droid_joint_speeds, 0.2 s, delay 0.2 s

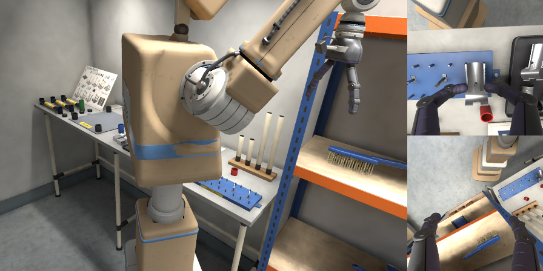R joints 149 12 -121 86 -84 58 60, 364 -187 532, 0 0 -100, 0 100 0, 126, tips 0 -74 146, 0 74 147. L joints 48 59 -89 117 -66 -35 84, 217 337 56, -1 0 -100, -55 83 1, 26, tips 0 23 130, 0 -20 131. Torso joints 689. Base. Camera -172 -676 670, 35 85 -39, 94 -34 10

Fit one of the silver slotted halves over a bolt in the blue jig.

[0.00, 0.00, 0.00, 0.00, 0.00, 0.00, 0.00, 0.00, 0.000, 0.000, 0.000, 0.000, 0.000, 0.000, -0.06, -0.03, -0.01, -0.09, 0.10, -0.02, -0.10, 0.91, 0.000, 0.000, 0.000, 0.000, 0.000, 0.000, 0.000, 0.000, 0.000, 0.00]
